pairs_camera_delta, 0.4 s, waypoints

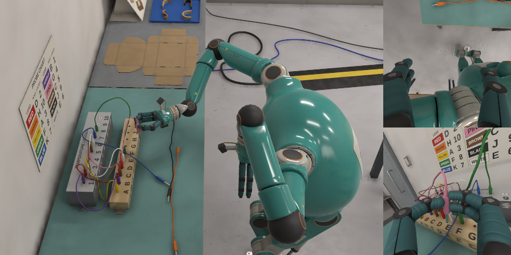R -215 -6 1857, -86 31 -40, -50 -39 77, 5, tips 0 -13 129, 12 9 131, -12 10 130. L 160 143 1452, 0 72 69, 4 -69 72, 126, tips 0 75 145, 12 -74 147, -12 -74 147. Base. Camera 1449, 0 -73 -69

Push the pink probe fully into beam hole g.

R: position x=-38 y=+20 z=+57 rotation rx=+12.8 ry=-5.8 rz=+1.4 grip=-5 thumb thumb_x=+0 thumb_y=+18 thumb_z=-13 index index_x=+0 index_y=-16 index_z=-12 middle middle_x=+0 middle_y=-16 middle_z=-10 | L: position x=+0 y=+1 z=+1 rotation rx=-0.3 ry=-0.1 rz=+0.1 | base forward=+0 left=+0 turn_left=+0.0
